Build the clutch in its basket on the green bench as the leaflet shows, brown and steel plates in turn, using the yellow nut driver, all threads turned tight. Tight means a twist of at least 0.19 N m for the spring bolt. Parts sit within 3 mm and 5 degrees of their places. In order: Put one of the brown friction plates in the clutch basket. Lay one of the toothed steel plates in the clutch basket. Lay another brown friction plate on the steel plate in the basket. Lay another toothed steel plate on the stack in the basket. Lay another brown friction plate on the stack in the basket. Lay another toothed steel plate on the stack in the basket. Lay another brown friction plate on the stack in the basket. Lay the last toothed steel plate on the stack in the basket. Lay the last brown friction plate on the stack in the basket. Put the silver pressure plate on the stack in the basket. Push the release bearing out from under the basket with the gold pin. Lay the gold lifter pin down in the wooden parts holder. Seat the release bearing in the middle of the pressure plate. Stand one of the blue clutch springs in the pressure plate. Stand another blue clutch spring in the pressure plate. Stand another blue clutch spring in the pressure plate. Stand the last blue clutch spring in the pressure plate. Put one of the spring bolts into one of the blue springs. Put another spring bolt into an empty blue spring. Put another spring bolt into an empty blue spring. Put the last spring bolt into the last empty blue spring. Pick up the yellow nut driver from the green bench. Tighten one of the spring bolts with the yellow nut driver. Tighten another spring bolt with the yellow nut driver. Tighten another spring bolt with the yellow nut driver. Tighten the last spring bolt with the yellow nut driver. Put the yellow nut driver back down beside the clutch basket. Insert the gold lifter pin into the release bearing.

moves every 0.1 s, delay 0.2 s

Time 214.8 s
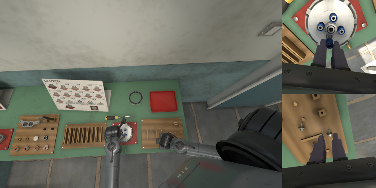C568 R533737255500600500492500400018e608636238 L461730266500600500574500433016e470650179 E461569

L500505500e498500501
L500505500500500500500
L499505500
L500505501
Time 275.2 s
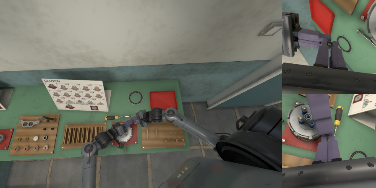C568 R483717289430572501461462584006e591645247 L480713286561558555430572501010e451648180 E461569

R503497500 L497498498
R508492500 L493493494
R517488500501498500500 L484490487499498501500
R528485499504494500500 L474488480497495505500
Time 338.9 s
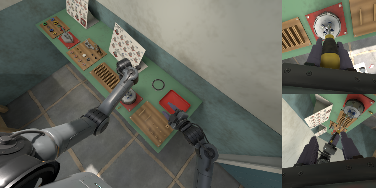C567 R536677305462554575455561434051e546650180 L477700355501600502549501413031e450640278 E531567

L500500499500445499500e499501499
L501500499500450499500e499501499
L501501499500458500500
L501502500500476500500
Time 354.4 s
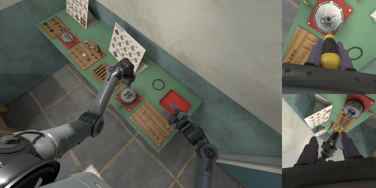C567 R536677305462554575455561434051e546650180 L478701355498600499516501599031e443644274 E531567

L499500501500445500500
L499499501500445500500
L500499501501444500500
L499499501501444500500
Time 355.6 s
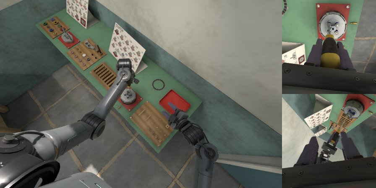C567 R536677305462554575455561434051e546650180 L477700356501600500433501426031e446643274 E531567

L500499499500445500500
L500499499500445500500
L500499499500444501500e509495508
L500499499500444501500e503498504
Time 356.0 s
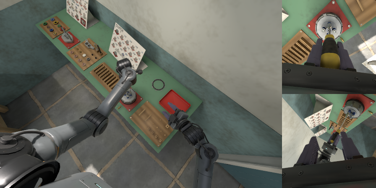C567 R536677305462554575455561434051e546650180 L477700355501600501512501401031e450641278 E531567

L500499499500445500500e499500501
L500500498500446500500e498501499
L501501499500450500500e500501500
L501501500500458500500e503499501
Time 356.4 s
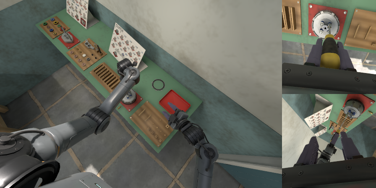C567 R536677305462554575455561434051e546650180 L477700355500600501582501443031e450640279 E531567

L501502500500475499500
L501502500
L500502500
hold
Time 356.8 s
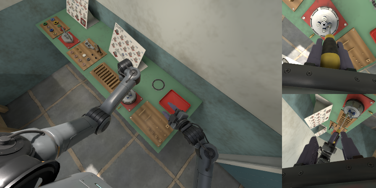C567 R536677305462554575455561434051e546650180 L477701355500600501600500490031e452640278 E531567

hold
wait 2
L500500499
L501502499
L501504499
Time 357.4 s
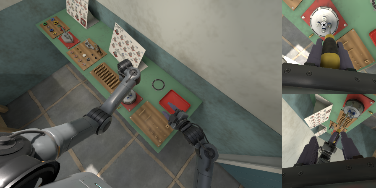C567 R536677305462554575455561434051e546650180 L477701354500600501599500490031e452640278 E531567

L500504500
L500503500
L500502500
hold
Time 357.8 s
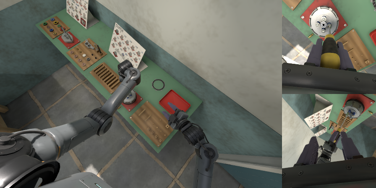C567 R536677305462554575455561434051e546650180 L478703354500600501599500490031e454640277 E531567

hold
hold
L499499500500511500500
L499499500500525500500
L499500501500540500500
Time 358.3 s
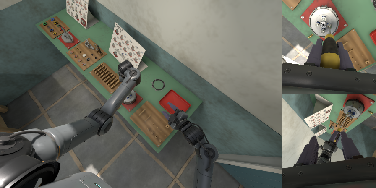C567 R536677305462554575455561434051e546650180 L478703354500600501599500488031e453640277 E531567

L499500501500551501500
L499500501500556501500
L498500501500557501500
L499500502500557500500
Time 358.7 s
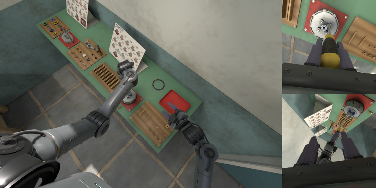C567 R536677305462554575455561434051e546650180 L477703355501600501571501430031e448643274 E531567

L499500502500557500500
L500500502500556501500
L500500501500556501500
L500500501500556501500
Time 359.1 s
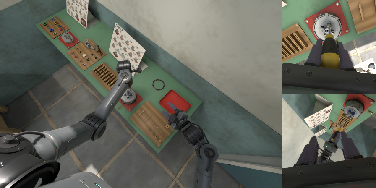C567 R536677305462554575455561434051e546650180 L477703355502600500493501400031e445644272 E531567

L501500501500556500500
L501500501500556500500
L502500501500556501500
L502500501500556501500
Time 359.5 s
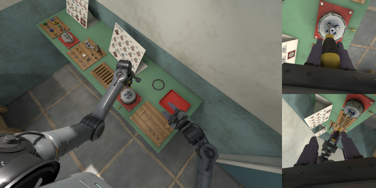C567 R536677305462554575455561434051e546650180 L477703356502600499420501440031e444645272 E531567

L501500500500555500500
L501500500500549500500
L501500499501542501500
L501500500500534500500
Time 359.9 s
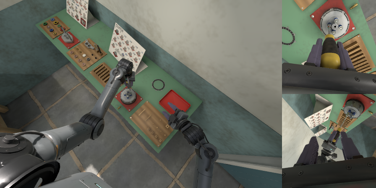C567 R536677305462554575455561434051e546650180 L478703356501600499402501520031e443644274 E531567

L500500500500527500500
L501500500500521501500
L500500500500517500500
L500500500500514500500
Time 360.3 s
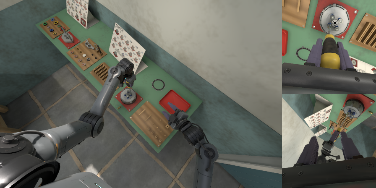C567 R536677305462554575455561434051e546650180 L479703356500600499423500564031e443643276 E531567

L500500499501511500500
L500500500500509500500
L500500500500509500500
L500500500500509501500
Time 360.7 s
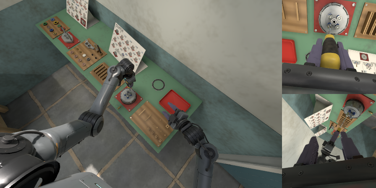C567 R536677305462554575455561434051e546650180 L478703356500600499437500577031e443643276 E531567

L500500500500509500500
L500500500500508500500e499498506
L500500500500508500500
L500500500500506500500
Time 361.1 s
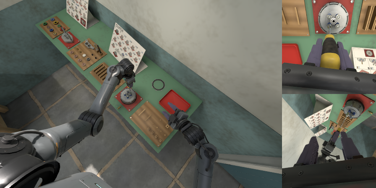C567 R536677305462554575455561434051e546651180 L478703356499600499446501584031e443643277 E531567

hold
L500500500500503500500
hold
hold
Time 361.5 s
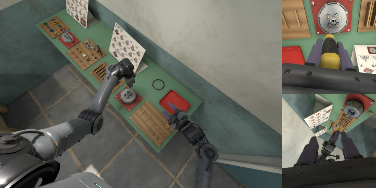C567 R536677305462554575455561434051e546650180 L479703356499600499451501587031e443642278 E531567

L500500500500502500500
hold
hold
L500500500500502500500
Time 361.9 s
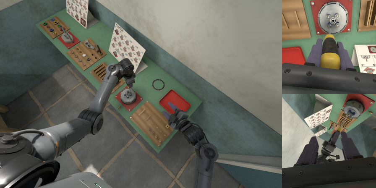C567 R536677305462554575455561434051e546650180 L479703355499600499453500588031e443642278 E531567

L500500500500504500500
L500500500500504500500
L500500500500504500500
hold
hold
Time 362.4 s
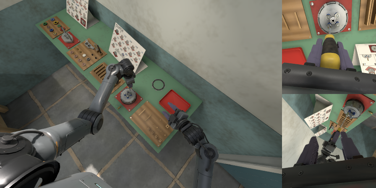C567 R536677305462554575455561434051e546650180 L479703355499600499456500590031e443642278 E531567

L500500500500503500500
L500500500500504500500
L500500500500505500500
L500500500500505500500
hold
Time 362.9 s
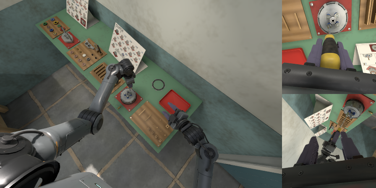C567 R536677305462554575455561434051e546650180 L478703355499600499458500591031e442642278 E531567

L501500501500504500500
hold
hold
L501500500500502500500
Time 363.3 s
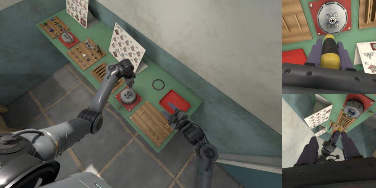C567 R536677305462554575455561434051e546650180 L478703355499600500461500592031e442642279 E531567

L500500500500503500500
L500500500500504499500
L501500500499504499500
L501500500499503500500
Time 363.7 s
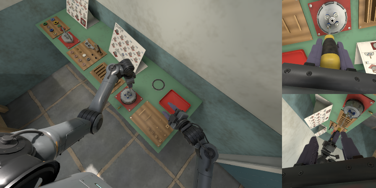C567 R536677305462554575455561434051e546650180 L478703355499600500462500593031e442642279 E531567

hold
hold
L501500500500503500500
L501500500500504500500
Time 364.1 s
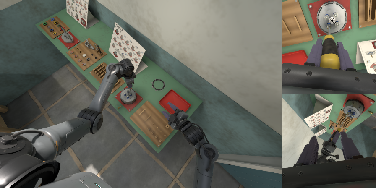C567 R536677305462554575455561434051e546650180 L478703355499600500464500593031e442642279 E531567

L501500500499505499500
L501500500499505499500
hold
hold
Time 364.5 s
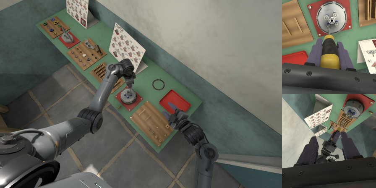C567 R536677305462554575455561434051e546650180 L478703355498600500468500595031e442642279 E531567

L501500500500503500500
L501500500500504500500
L501500500500505499500
hold
L502500500500504500500
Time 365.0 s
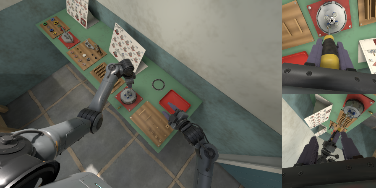C567 R536677305462554575455561434051e546650180 L478703355499600500470500595031e442642279 E531567

hold
hold
L501498500500502500500
L501497500500500500500
L500494500499496500500
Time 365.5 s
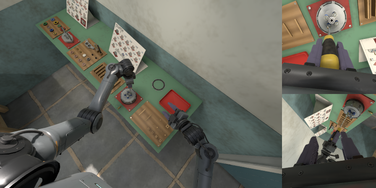C567 R536677305462554575455561434051e546650180 L478703355499600500471500596031e442642279 E531567

L499491501499491499500
L499490501500482499500
L498495500500473500500
L497498499500461500500
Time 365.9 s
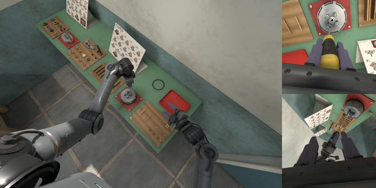C567 R536677305462554575455561434051e546650180 L478700356500600500457500590031e444642277 E531567

L496499500500452500500
L496500500500447500500
L495499500501446500500
L494499500501446500500
